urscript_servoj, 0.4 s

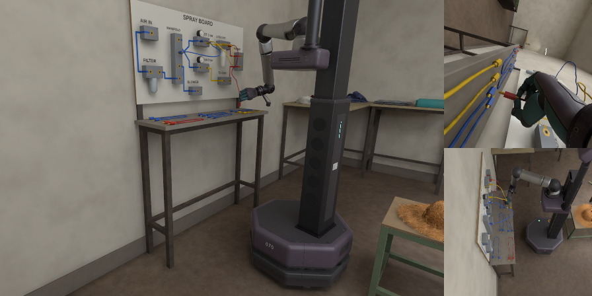R joints 17 85 -20 80 90 95 125, 538 -40 854, 76 51 -41, -52 85 10, 0, tips 18 36 106, 19 53 107, 7 44 64, -9 41 57, -21 41 52. Torso joints 811. Base. Camera -670 1207 996, 71 -66 -25, -67 -74 2
servoj([0.2937, 1.4787, -0.3498, 1.4015, 1.5789, 1.6561, 2.1786])
rq_move(255)
set_thumb([0.018, 0.036, 0.106])
set_index([0.019, 0.053, 0.107])
set_middle([0.007, 0.044, 0.064])
set_ring([-0.009, 0.041, 0.057])
set_little([-0.021, 0.041, 0.052])
set_torso([0.811])
set_base([0.000, 0.000, 0.0000])

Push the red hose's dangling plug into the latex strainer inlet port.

servoj([0.2864, 1.4543, -0.3609, 1.4166, 1.5627, 1.6596, 2.1395])
set_thumb([0.018, 0.045, 0.101])
set_index([0.021, 0.044, 0.103])
set_middle([0.007, 0.045, 0.063])
set_ring([-0.010, 0.042, 0.057])
set_little([-0.021, 0.042, 0.050])
